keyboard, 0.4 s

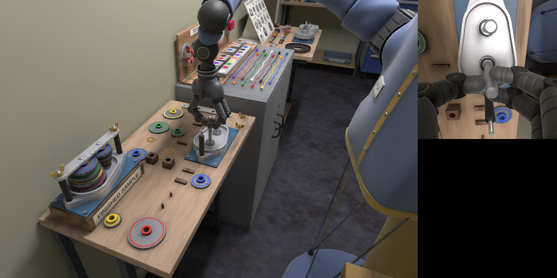R 0 547 850, 4 100 -2, 89 -4 -46, 3, tips 0 -14 158, 15 11 160, -15 10 159. Base. Camera 656, 0 58 81, 100 0 0

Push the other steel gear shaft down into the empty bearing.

> z31 thumb 0 -9 1 index 0 14 0 middle 0 14 1
